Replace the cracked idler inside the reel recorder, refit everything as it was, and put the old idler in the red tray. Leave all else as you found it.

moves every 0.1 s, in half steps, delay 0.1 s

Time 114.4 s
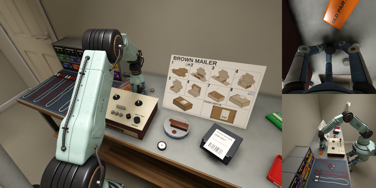C541 R484653432500600500583500556021t500484644i518511646m483509645e468545361

Rt500528482i459477463m542482463
Rt500531479i456476457m545479458
Rt500535475i454474450m547477451
Rt500519489i470484480m530486480
R500502500t500499500i499500500m501500500
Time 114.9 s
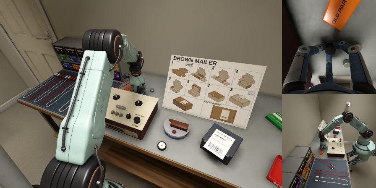C541 R485653432501600500583499556022t500484644i519510646m484510645e468545361

Rt500498500i501501500m499501500
R498502501t500497500i503501500m497502500
Rt500492500i506503500m493504500
R500498500t500489501i506504500m492505500
R500480500t500492502i506504501m494503501
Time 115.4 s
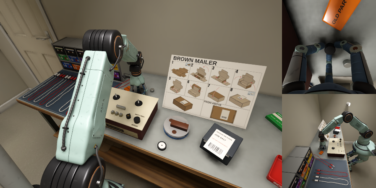C541 R484654432500600500583500557038t500474645i524513646m477514646e468545361

R500450500i503502500
R500420500i500501500
R500402500i499500500
R500406497
R498432488
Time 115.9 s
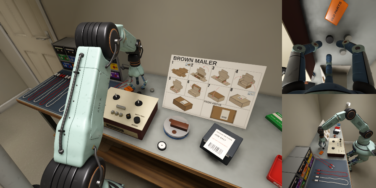C541 R484633431500600500582500557044t500470646i526515646m474515647e466536354

R498452463
R498462424
R501468392
R500474375
R498480369
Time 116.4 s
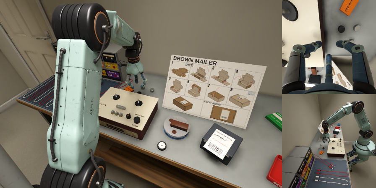C541 R484623410500600501583499556044t500470646i526515646m474515647e464521335

R498484366498500501500
R498488366
R498492366
R497498372
R498506382
